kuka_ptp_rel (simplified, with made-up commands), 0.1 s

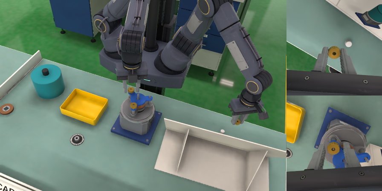R joints -77 58 -64 82 33 77 166, 419 75 177, 0 0 -100, -47 88 0, 36. L joints -8 27 -68 100 17 53 -31, 333 503 86, 0 -1 -100, 52 -86 0, 24. Torso joints 477. Base. Camera 1066 335 916, -64 -21 -74, -36 93 4

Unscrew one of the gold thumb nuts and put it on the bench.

L: PTP_REL {A1 5.65, A2 0.85, A3 5.04, A4 -0.62, A5 -0.57, A6 -2.00, A7 -10.82}
L: GRIP(0.0)
